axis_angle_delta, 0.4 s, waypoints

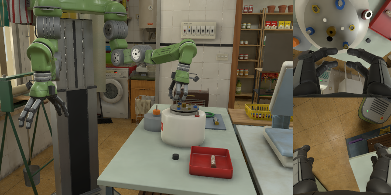R 511 -379 207, 0 -1 -100, -38 92 -1, 126, tips 19 -86 139, 18 86 140, -18 86 139, -18 -86 139. L 589 215 216, -9 -18 -98, 90 -44 0, 20, tips 18 18 130, 18 -18 130, -18 -18 131, -18 18 131. Base. Camera 1479 -674 503, -76 61 -21, 62 78 1

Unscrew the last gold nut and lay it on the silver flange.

right position: 0.0 0.0 0.0; thumb: 0.0 0.0 0.0; index: 0.0 0.0 0.0; middle: 0.0 0.0 -0.1; ring: 0.0 0.0 0.0
left position: -0.1 -0.4 -0.8; rotation: 0.01 0.00 -1.00 30.1; gripper: 2.0; thumb: 0.0 0.0 0.0; index: 0.0 0.0 0.0; middle: 0.0 0.0 0.0; ring: 0.0 0.0 0.0
base: 0.0 0.0 0.0
